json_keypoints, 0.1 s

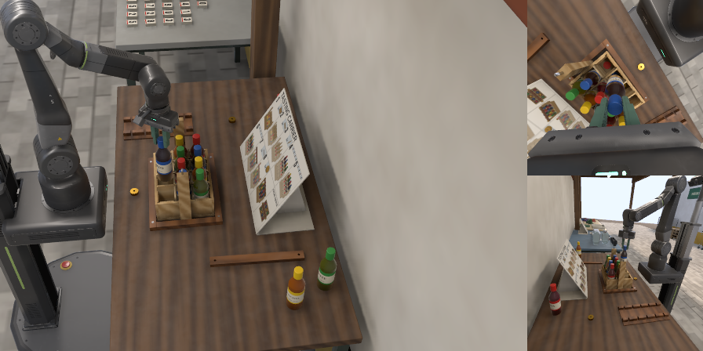R 371 22 262, 0 0 -100, -85 53 0, 25. Base. Camera 438 -1366 1500, 13 69 -71, 99 -14 4
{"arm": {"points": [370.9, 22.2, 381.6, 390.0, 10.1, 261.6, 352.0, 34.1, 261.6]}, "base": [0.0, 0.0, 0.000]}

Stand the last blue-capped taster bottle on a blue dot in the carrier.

{"arm": {"points": [370.0, 22.3, 379.4, 378.7, 16.9, 259.4, 361.7, 27.6, 259.4]}, "base": [0.1, 0.0, 0.000]}
